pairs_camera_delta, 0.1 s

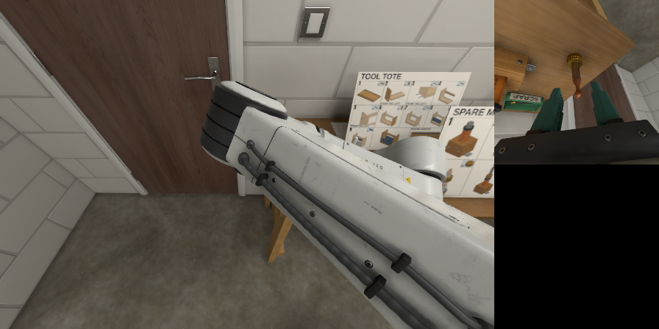R 236 41 541, -37 22 90, -75 51 -43, 43. Base. Head -25 50. Camera 556, 0 -64 -77

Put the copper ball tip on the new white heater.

position x=-8 y=+7 z=+23 rotation rx=+2.8 ry=-1.7 rz=+1.5 grip=-6 | base forward=+0 left=+0 turn_left=+0.0 | head pan=-0.1 tilt=+0.0
